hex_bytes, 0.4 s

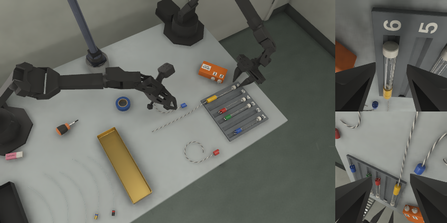R 66 869 461, 63 78 -3, -57 48 67, 39. L 360 942 617, -43 87 -25, 51 1 -86, 32. Camera 1812, 5 89 44, 100 -6 0

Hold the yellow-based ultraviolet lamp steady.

81B7F58437FD7DB7D568B8168018358107ED82C837
